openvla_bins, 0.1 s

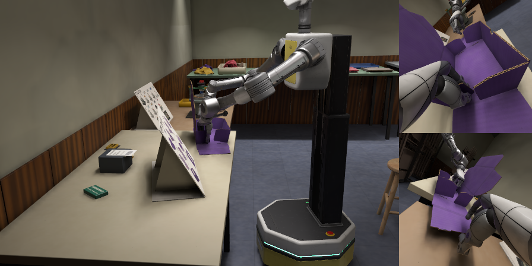R 35 -74 2362, -9 98 -16, -32 -18 -93, 26, tips 15 20 123, 17 76 123, 7 47 80, -11 43 71. L 36 38 1993, 2 96 28, 29 26 -92, 0, tips 17 -40 134, 24 -53 135, 6 -53 133, -11 -52 131. Base. Camera 1385, -3 -96 -28

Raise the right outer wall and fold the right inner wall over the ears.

128 131 129 128 128 128 56 128 129 128 128 128 128 128 128 128 128 128 128 128 128 128 128 128 128 0 128 128 128 128 128 128 128 128 128 128 128 128 128 128 128
